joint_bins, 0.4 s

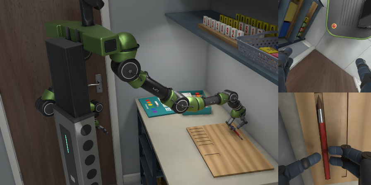R joints 18 43 47 -10 -54 -163, 724 -449 880, -5 3 -100, -85 53 6, 13, tips 0 -15 129, 12 15 131, -12 15 131. L joints 1 -48 125 0 -104 -1, 128 221 768, 21 0 -98, -98 0 -21, 126, tips 0 75 145, 12 -74 147, -12 -74 147. Torso joints 652. Base. Camera -711 -1303 1857, 57 71 -41, 77 -64 -4

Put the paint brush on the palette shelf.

128 131 116 127 136 130 27 128 128 128 128 128 128 128 128 128 128 128 128 128 128 128 255 128 128 128 128 128 128 128 128 128 128 128 128 128
